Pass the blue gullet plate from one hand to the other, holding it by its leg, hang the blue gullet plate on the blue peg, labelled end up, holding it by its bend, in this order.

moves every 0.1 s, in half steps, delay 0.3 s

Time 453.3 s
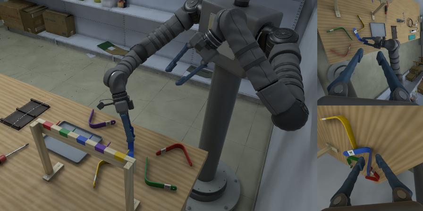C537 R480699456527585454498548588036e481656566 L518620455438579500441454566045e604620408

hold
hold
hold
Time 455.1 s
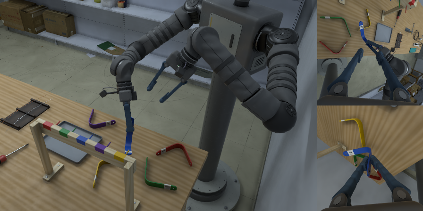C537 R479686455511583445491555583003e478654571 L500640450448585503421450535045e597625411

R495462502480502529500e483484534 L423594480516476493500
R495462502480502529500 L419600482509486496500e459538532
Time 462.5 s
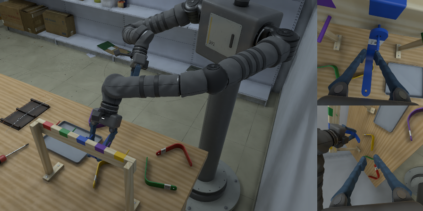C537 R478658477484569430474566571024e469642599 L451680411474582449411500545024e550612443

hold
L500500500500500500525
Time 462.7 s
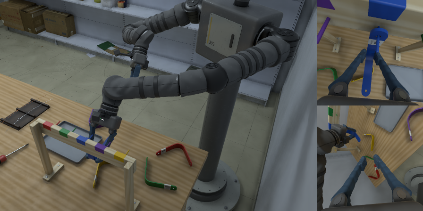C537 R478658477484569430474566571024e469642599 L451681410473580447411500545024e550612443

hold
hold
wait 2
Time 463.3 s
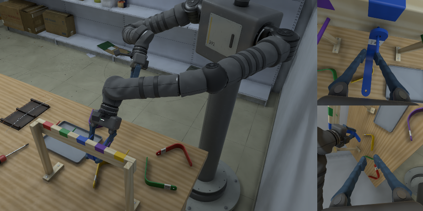C537 R478658477484569430474566571024e469642599 L451680410473580447411500545040e550612443

L505490506
L508478514502500499500
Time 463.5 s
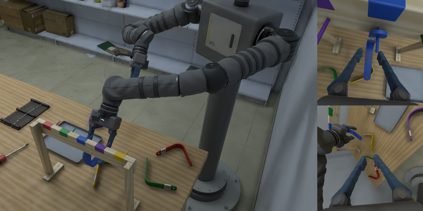C537 R478658477484569430474566571024e469642599 L451680410473580447411500545049e550612443

L516458530505500498500
L524442548509500496500
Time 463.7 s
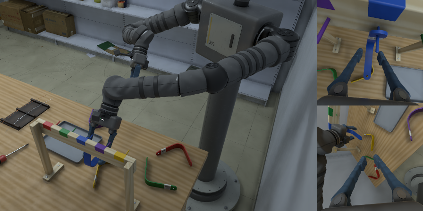C537 R478658477484569430474566571024e469642599 L451680410473580447411500545049e550612443

L531428563514500492500
L537426571517500490500
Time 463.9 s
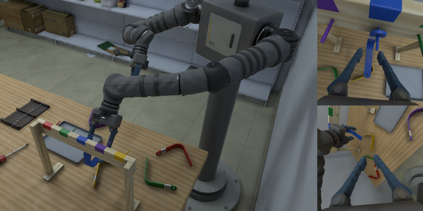C537 R478658477484569430474566571024e469642599 L452677412474581447411500545049e551609441

L538426575519500489500
L537434573517500490500
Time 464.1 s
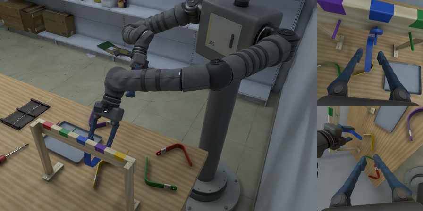C537 R478658477484569430474566571024e469642599 L455670418475584451411500545049e553605439

L531448558514500492500
L522466543
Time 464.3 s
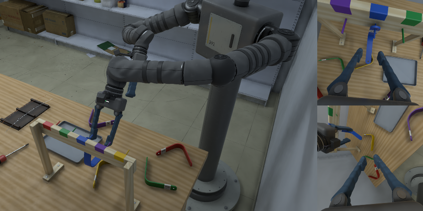C537 R478658477484569430474566571024e469642599 L458663425477587456411500545049e554599438

L513482523
L505492511504500498500
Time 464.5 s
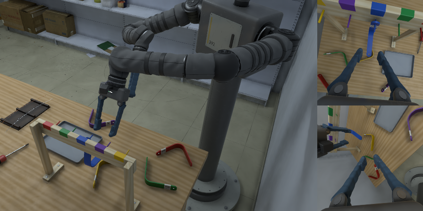C537 R478658477484569430474566571024e469642599 L460660429479588458411500546049e555595437

hold
hold
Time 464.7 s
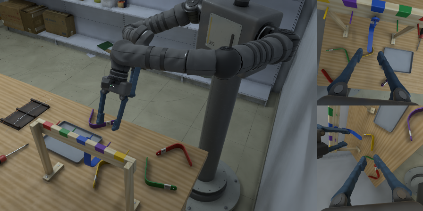C537 R478658477484569430474566571024e469642599 L462658431479589459411500546049e556593437

hold
hold
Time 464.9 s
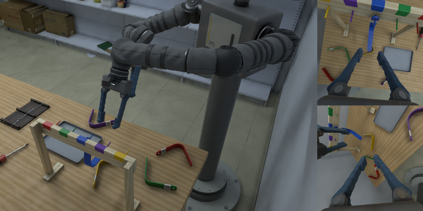C537 R478658477484569430474566571024e469642599 L462657432480589460411500546049e556593437

hold
hold
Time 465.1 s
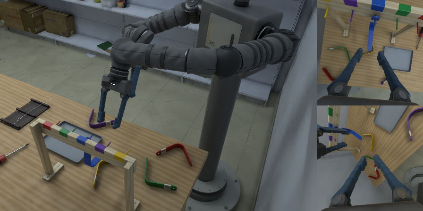C537 R478658477484569430474566571024e469642599 L462657432480590460411500546049e556593437

hold
hold
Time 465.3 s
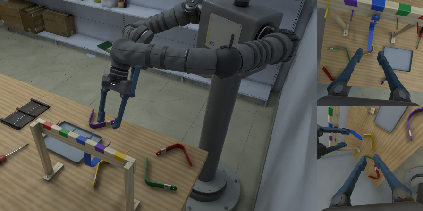C537 R478658477484569430474566571024e469642599 L462657432480590460411500546049e556593437

hold
hold
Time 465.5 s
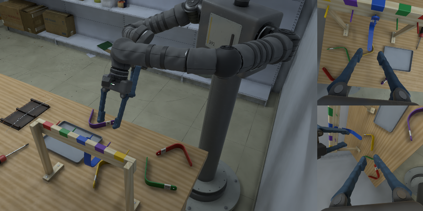C537 R478658477484569430474566571024e469642599 L462657432480590460411500546049e556593437

hold
hold
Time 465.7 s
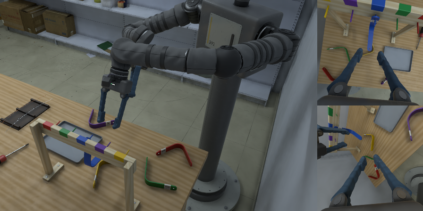C537 R478658477484569430474566571024e469642599 L462657432480590460411500546049e556593437

done
